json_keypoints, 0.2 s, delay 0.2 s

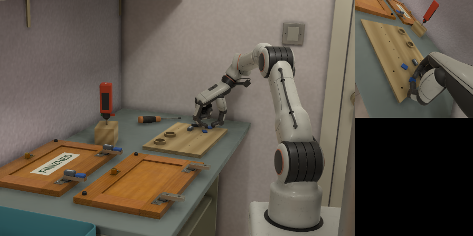R 342 -588 815, 0 0 -100, 95 30 0, 3, tips 25 47 154, 26 81 157, 9 62 97, -14 58 86, -30 57 77. Camera 274 1383 1391, 10 -96 -26, -99 -11 3
{"arm": {"points": [341.6, -587.6, 934.5, 331.1, -591.1, 814.5, 352.7, -584.3, 814.6], "thumb": [24.5, 47.5, 154.5], "index": [25.7, 80.9, 157.0], "middle": [9.2, 61.9, 96.6], "ring": [-14.1, 57.5, 85.9], "little": [-29.9, 57.0, 77.2]}}

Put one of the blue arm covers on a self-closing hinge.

{"arm": {"points": [341.7, -587.5, 936.6, 332.4, -590.7, 816.6, 351.6, -584.6, 816.7], "thumb": [24.7, 51.6, 152.7], "index": [26.5, 76.5, 154.8], "middle": [9.2, 63.0, 92.1], "ring": [-14.1, 59.0, 81.7], "little": [-30.3, 58.6, 74.1]}}
